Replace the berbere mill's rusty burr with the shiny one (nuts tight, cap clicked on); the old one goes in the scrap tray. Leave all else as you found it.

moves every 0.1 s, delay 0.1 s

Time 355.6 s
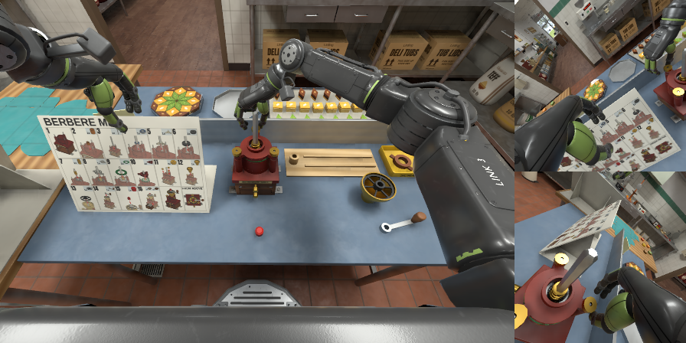C555 R500606367501600500400501509032t511522625i524569626m506569626r490540566l479539559e574555312 L437568332500600500500500400043t515482624i524425626m506424625r490460566l478461559e377535263 E500554

R517498487t509507500
R519498515t503503500
R506500530t500501500
R494501531t499499500
R485500509i499497499
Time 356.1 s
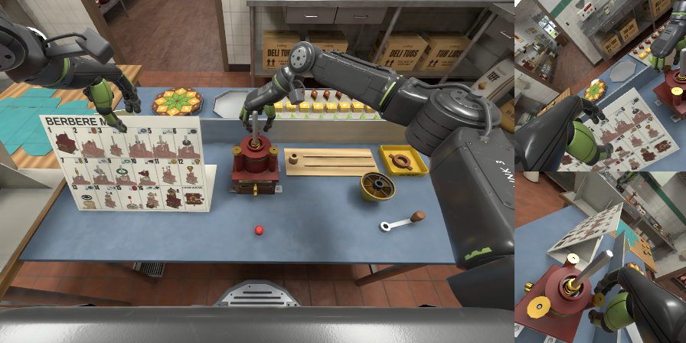C554 R504606367500600500400500508031t516526625i525572626m507571626r490540566l479539559e578555312 L437568333500600500500500400043t515482624i524425626m506424625r490460566l478461559e376535264 E500554

R482499482
R496498468e521496496
R510498467e531495492
R517497488t508507499
R519498515t502503499
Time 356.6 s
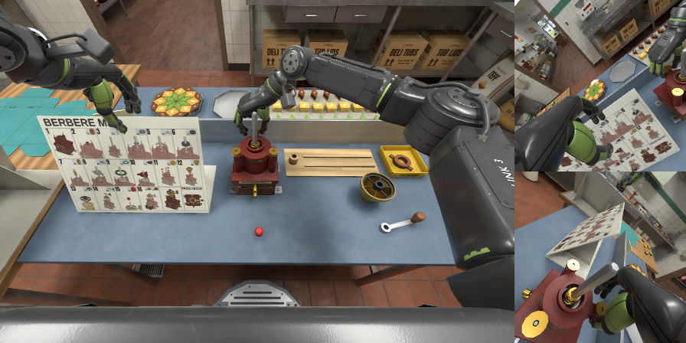C555 R501606360500600500400500509031t513522625i524569625m506569626r490540566l479539559e581554310 L437568332500600500500500400043t515482624i524425626m506424625r490460566l478461559e376535263 E500554

R506500530
R494501531
R485500509
R482499482
R496498468e521494496
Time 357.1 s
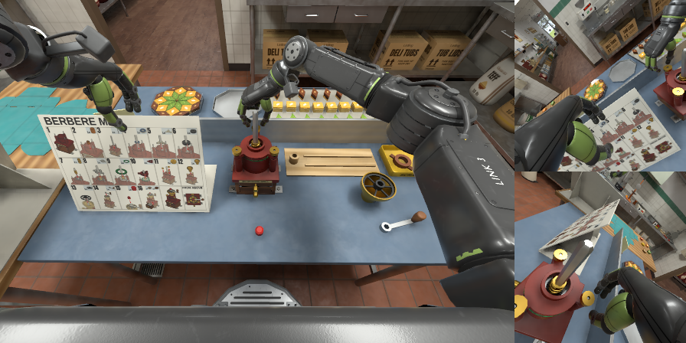C555 R501606370500600499400500509028t515525624i524569625m506569626r490540566l479539559e573555312 L437568333500600500500500400043t515482624i524425626m506424625r490460566l478461559e377535263 E500554

R509498466
R517498487t509506500
R519499515t503502500
R507500530t500501500
R494501531t499500500
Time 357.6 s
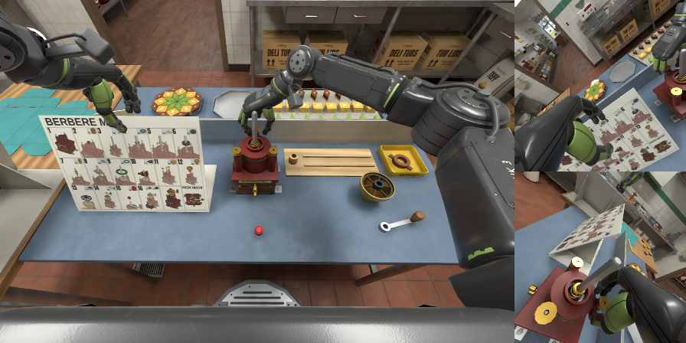C554 R504606363500600500400500509031t516525624i524569625m507574627r490540566l479539559e581555312 L437567333500600500500500400043t515482624i524425626m506424625r490460566l478461559e376535264 E500554

R485500509
R482499482
R496497472e519495496
R509497474
R510498490t509506500
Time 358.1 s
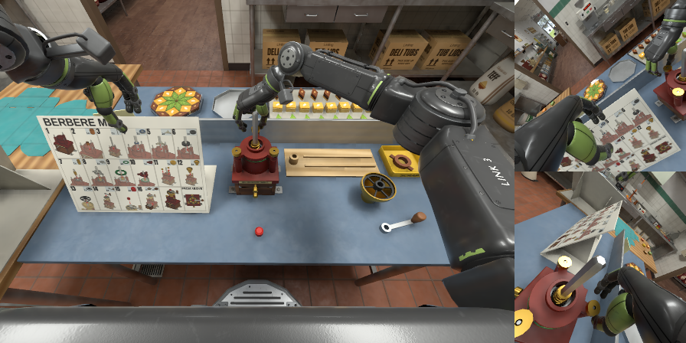C555 R500606364501600500400501509034t508520624i524569625m506569626r490540566l479539559e577554311 L437568332500600500500500400043t515482624i524425626m506424625r490460566l478461559e376535263 E500554

R506499509
R502500511t501501500
Rt499500500
hold
hold
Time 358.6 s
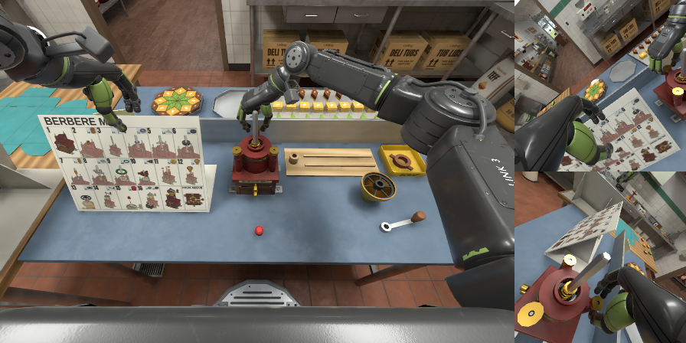C555 R502606365500600500400500509028t516525624i524569625m506569625r490540566l479539559e578554311 L437568333500600500500500400043t515482624i524425626m506424625r490460566l478461559e377535263 E500554

hold
hold
hold
hold
R502499499
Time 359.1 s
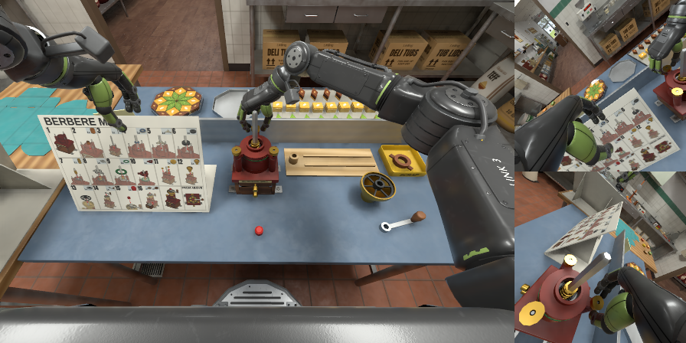C555 R502606365500600500400500509028t515525624i524569625m506569626r490540566l479539559e578554312 L437567333500600500500500400043t515482624i524425626m506424625r490460566l478461559e376535264 E500554

hold
hold
hold
R500500499t500504500i500496500m500495500
hold
